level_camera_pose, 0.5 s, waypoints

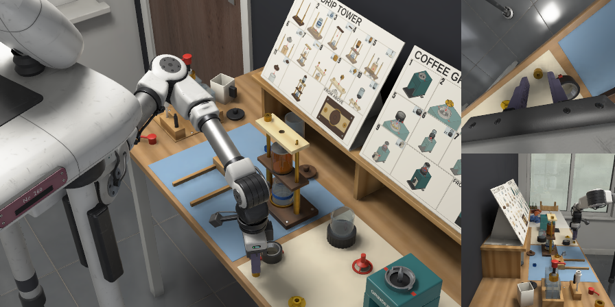R -11 1284 1190, 0 100 0, -12 0 99, 35. Camera 1329, -3 62 78, 100 5 0
R497821547500600500488500599035

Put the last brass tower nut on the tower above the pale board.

R498829547500600500488500599035
